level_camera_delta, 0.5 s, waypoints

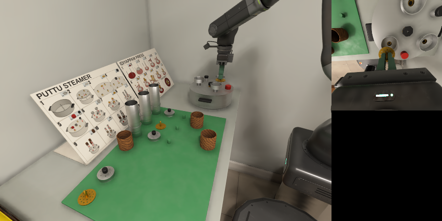R 273 286 819, 0 100 0, 40 0 92, 6. Base. Camera 468, -2 50 86, 100 4 0

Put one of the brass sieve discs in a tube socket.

R540484629501500500494 B500500500
